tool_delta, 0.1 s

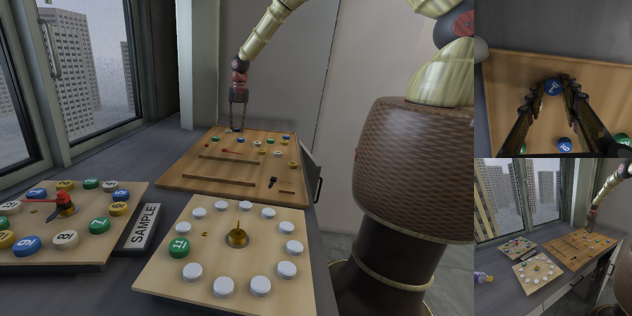R 15 305 1095, 0 100 -1, 100 0 -2, 31. Base. Camera 334, 2 39 92, 100 -5 0

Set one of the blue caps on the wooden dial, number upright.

R500500497500500500497
